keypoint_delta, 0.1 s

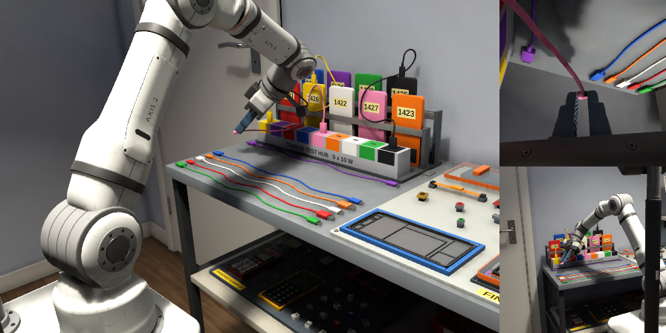R -41 300 1142, -62 72 31, -35 11 -93, 11. Base. Camera 1152, -2 34 94, 100 7 0

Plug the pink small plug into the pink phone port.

R514461489516521480528521500 B500500500
